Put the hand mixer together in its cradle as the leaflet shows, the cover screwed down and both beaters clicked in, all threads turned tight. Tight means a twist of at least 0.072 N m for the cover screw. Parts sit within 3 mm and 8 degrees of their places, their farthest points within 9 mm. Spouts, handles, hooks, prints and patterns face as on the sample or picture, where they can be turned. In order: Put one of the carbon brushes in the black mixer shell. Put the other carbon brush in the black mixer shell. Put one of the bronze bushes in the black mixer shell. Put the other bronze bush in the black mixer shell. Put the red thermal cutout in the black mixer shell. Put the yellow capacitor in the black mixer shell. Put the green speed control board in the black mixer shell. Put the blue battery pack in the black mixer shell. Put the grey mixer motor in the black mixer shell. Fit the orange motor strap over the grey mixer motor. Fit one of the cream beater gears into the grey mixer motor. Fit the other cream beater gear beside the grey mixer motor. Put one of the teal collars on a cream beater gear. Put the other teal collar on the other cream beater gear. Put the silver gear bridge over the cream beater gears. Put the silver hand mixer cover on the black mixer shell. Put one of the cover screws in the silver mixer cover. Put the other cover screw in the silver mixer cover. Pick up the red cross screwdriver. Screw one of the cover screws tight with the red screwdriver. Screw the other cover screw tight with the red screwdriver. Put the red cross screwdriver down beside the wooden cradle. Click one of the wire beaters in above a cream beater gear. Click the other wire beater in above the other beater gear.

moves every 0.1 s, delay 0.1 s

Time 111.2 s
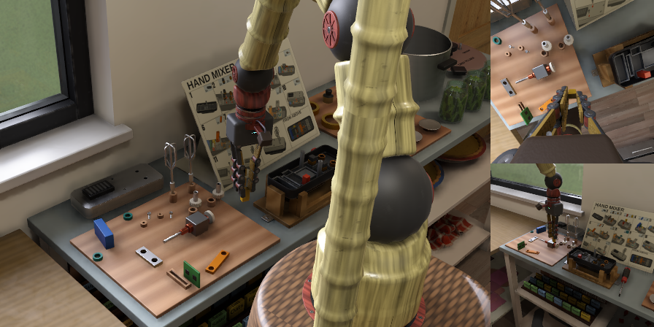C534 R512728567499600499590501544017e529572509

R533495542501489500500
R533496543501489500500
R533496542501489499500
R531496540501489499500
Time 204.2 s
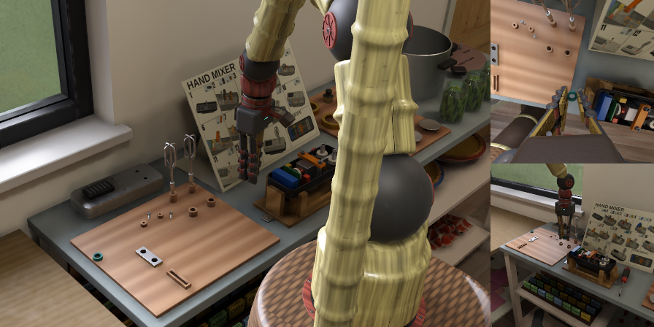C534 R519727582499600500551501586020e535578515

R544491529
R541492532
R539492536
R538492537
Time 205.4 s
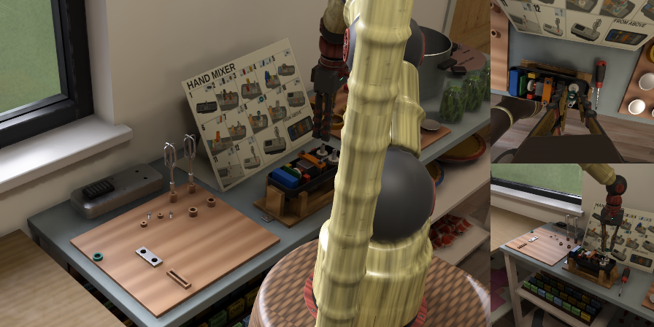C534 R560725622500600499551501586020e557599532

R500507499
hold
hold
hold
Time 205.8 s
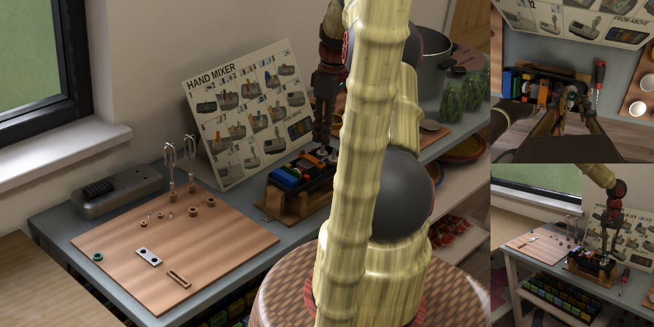C534 R560727622500600500551500586020e557600533

hold
hold
R500498498
R499498497
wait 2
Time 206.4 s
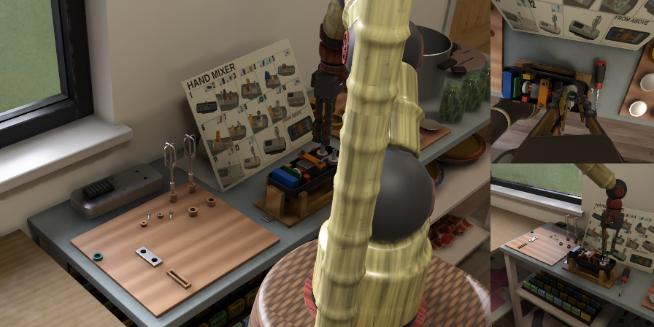C534 R560727622500600500551500586020e557600533

hold
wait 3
R500499498
R501501498
R501503498
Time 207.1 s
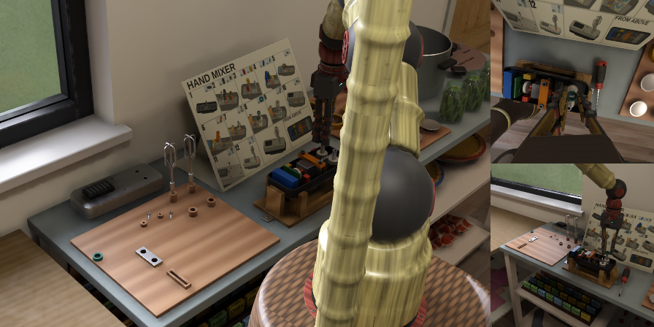C534 R560728622500600500551500586020e557601533

R501504499
R500504499
R500504498
R500503498
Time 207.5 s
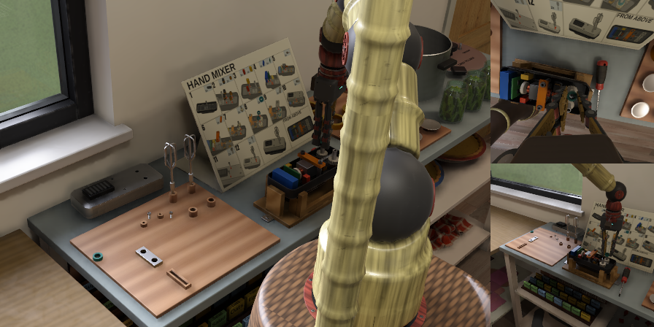C534 R560730622500600500551500586020e557603533

R500503498
R500503498
R500504498
R500504499
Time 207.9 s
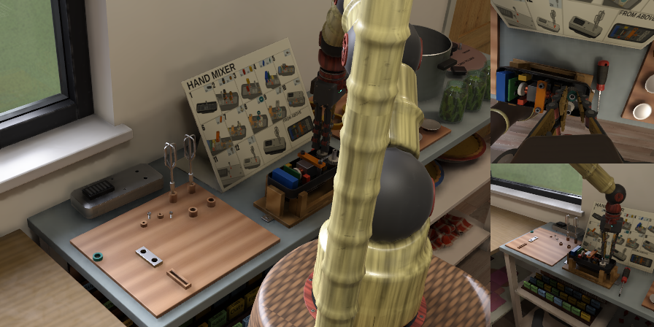C534 R560732622500600500551500586020e558604534

R500503498
R500503498
R500504498
R500503498
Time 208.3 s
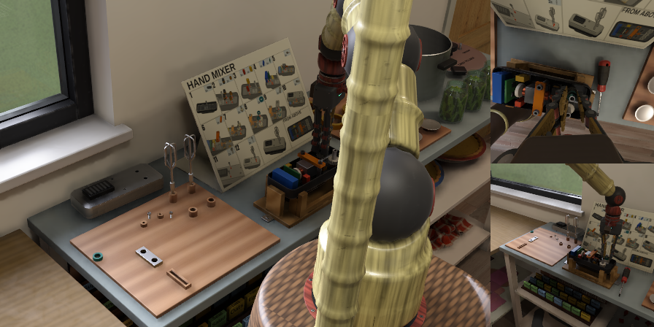C534 R560735622500600500551500586020e558605534

R500500499
hold
hold
R500498499501500500510
R500498498501500500507
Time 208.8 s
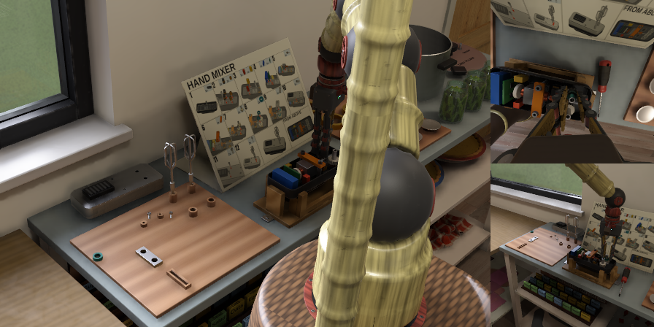C534 R560736622500600500551500586020e558606535

hold
hold
hold
R500497499
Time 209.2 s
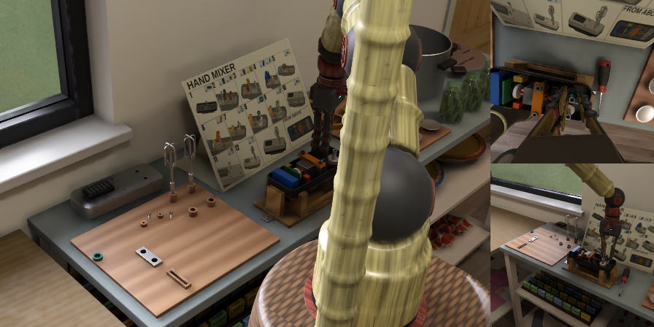C534 R560736622500600500551500586026e558606534

hold
hold
hold
R500490498
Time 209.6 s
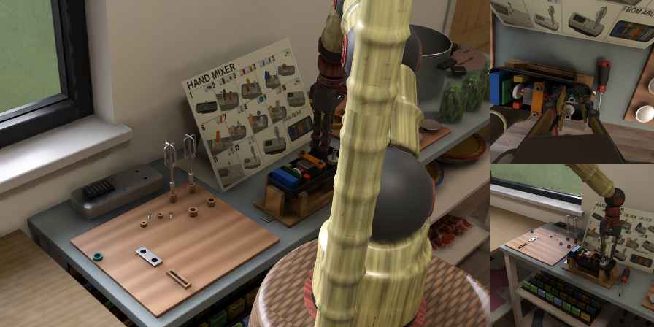C534 R560736622500600500551500586027e558606534

R498481497
R490472492
R480470486
R467479478
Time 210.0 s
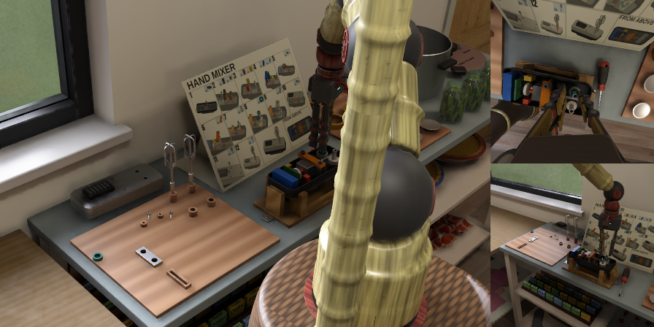C534 R556726619500600501551499586027e555596531

R458492472
R453500469
R454501470
R454501469
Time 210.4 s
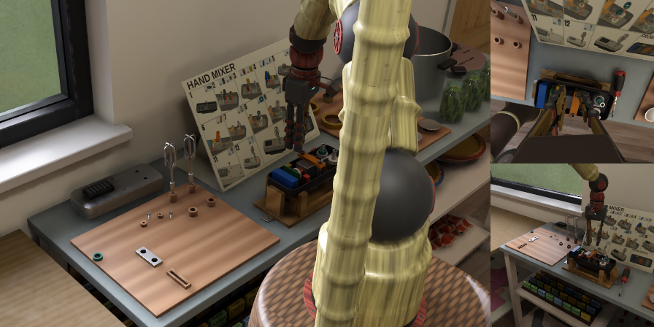C534 R537725607500600501551499586027e545588525

R454500469
R454500470
R454501470
R454502470
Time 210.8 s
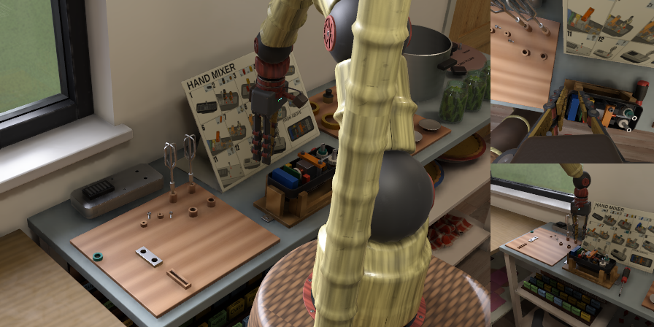C534 R517726594500600501551499586027e534583519

R454502469
R454502469
R454503469
R454503470
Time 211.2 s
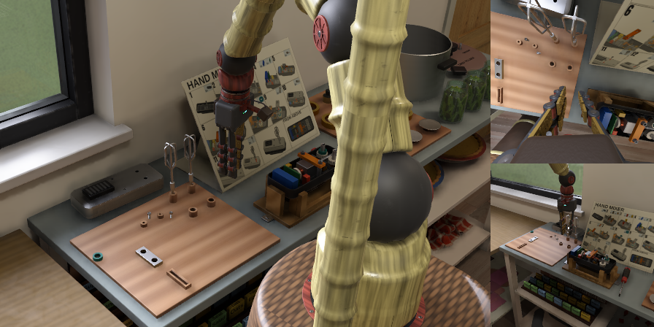C534 R497728581500600501551499586027e522580513

R454504470
R454505470
R454505470
R454505470
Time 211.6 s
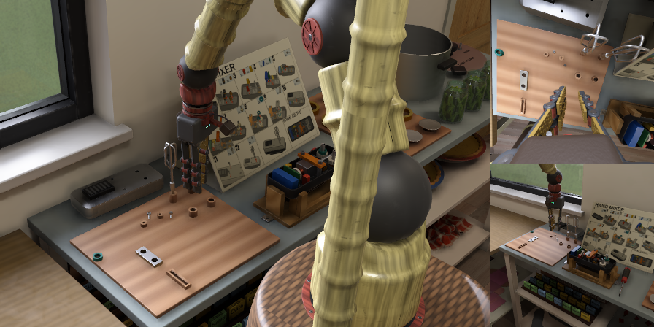C534 R477731568501600501551499586027e511581508

R454506470
R454506470
R454506470
R454506470
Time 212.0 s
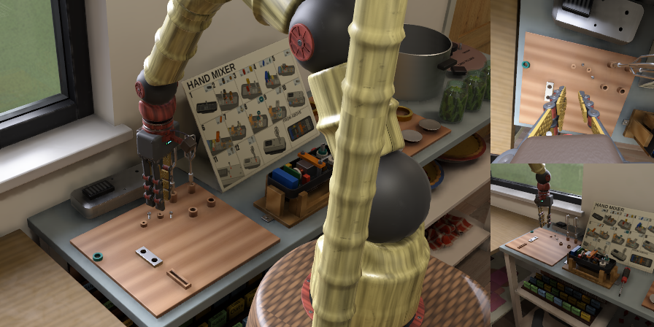C534 R458734555501600501551499586027e499583501

R455507470
R455507471
R456507471
R461507476
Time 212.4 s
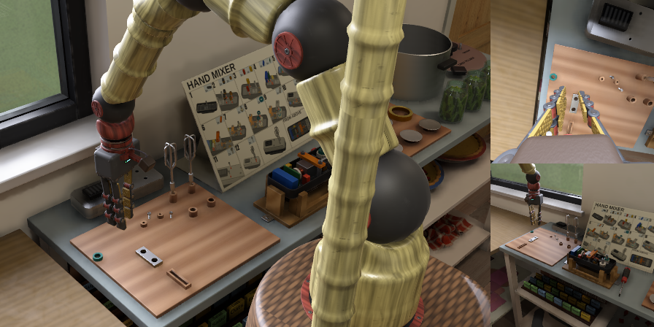C534 R438738542501600501551499586027e487587495

R471510480
R484513489
R495513495
R501507500
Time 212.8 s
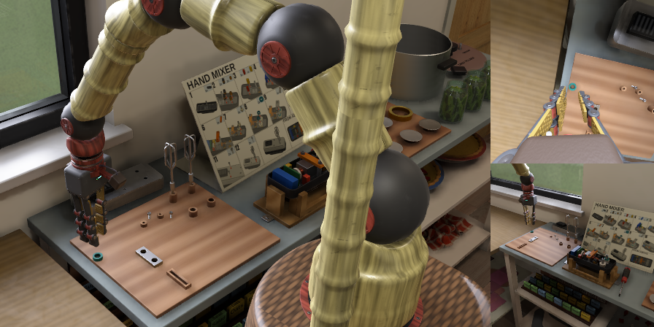C534 R429743536501600501551499586027e481592492

hold
R501499500
hold
hold
